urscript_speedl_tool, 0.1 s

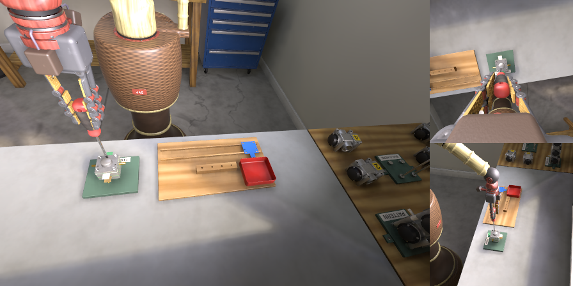R -239 334 318, -2 100 -1, -100 -3 -7, 31. Camera 601, 10 77 63, 99 -13 0

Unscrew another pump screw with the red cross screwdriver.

speedl(in_tool([0.055, 0.024, 0.000, -0.08, 0.02, 2.14]), a=5)
rq_move(213)
